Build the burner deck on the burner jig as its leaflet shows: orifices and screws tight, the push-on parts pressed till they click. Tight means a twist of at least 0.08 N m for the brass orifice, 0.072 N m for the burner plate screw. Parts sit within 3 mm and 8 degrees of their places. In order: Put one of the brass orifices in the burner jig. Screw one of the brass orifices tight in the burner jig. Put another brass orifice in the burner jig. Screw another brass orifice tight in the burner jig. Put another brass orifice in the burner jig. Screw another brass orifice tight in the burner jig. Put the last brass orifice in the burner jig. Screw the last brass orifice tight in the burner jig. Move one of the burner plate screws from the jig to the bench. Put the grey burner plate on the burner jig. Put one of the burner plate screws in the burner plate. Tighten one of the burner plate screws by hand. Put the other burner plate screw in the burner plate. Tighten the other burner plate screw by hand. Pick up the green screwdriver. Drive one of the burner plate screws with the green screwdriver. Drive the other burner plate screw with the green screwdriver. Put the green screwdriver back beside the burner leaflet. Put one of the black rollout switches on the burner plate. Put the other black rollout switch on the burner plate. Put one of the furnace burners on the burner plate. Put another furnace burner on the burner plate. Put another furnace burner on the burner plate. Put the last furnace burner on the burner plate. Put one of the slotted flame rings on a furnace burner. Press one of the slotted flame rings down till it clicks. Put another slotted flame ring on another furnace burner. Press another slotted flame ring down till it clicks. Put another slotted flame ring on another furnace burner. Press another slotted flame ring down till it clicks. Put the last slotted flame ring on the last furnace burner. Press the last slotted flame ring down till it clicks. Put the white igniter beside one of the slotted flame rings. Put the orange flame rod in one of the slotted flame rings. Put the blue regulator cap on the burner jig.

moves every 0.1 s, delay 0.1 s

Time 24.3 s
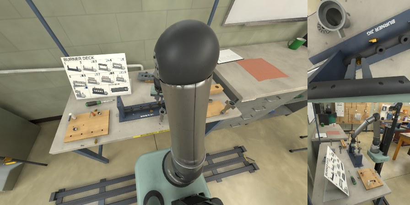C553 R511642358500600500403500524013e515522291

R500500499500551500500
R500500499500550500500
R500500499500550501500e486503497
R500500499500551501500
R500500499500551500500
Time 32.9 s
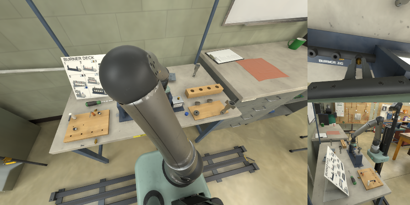C553 R511641358499600500594501534013e492530287

R500500500500535499500
R500500500500520500500
hold
hold
R500500500500500500510
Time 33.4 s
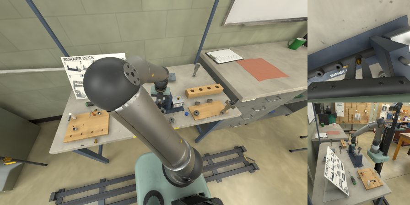C553 R511641358500600500600500493013e483534287

R500500500500500500509
hold
hold
R500500500500497500500
R500500500500485500500
R500500500500471500500
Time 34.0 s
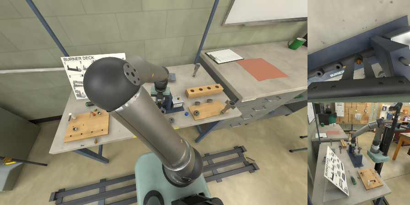C553 R511641358500600500600500494022e484534287

R500499500500459500500
R500500500500451500500
R500500500500448500500
R500500500500448500500
R500499500500448500500
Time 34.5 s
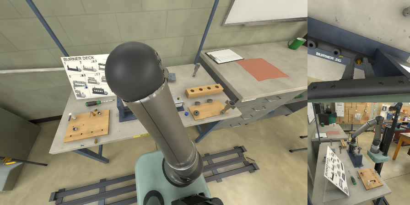C553 R511642358500600500574500567022e496528288

R500500500500448500500
R500500500500447500500e516495502
R500500500500448500500
R500500500500448500500
R500500500500448500500
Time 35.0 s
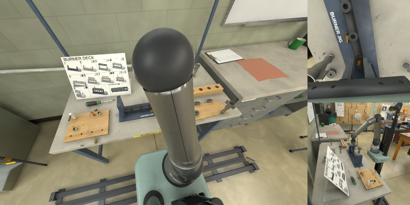C553 R511641358500600500482500598022e507524289

R500500500500448500500
R500500500499448500500
R500500500499448500500
R500500500500448500500
R500499500500448500500
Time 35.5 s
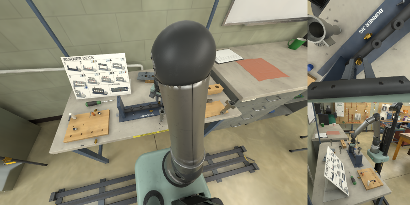C553 R511642358500600500407500537022e514523291

R500500500500447500500
R500500500500447500500
R500500500500449500500e503499501
R500500500500455500500
R500500500500465500500
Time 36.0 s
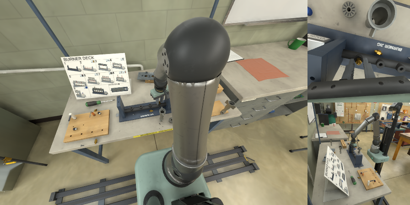C553 R511641358500600500419500441022e518522291

R500500500500480500500
hold
R500500500
R500500500500500500478
R500500500
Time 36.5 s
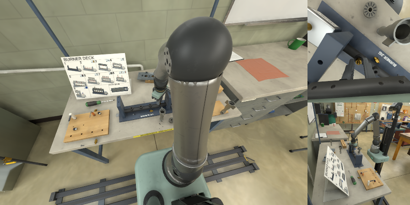C553 R511642358500600500444500417022e519522292

hold
hold
R500500500500503500500
R500500500500514500500
R500500500500527500500
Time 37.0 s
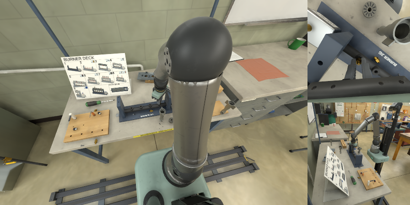C553 R511642358500600500440500420013e519522292

R500500500500539500500
R500500500500546500500
R500500500500549500500
R500500500500549500500
R500500500500549500500
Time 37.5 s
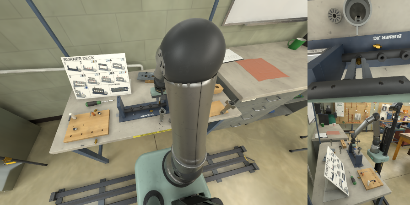C553 R511642358500600500401500488013e517522291

R500500500500550500500e489502497
R500500500500550500500
R500500500500549500500
R500500500500549500500
R500500500500550500500
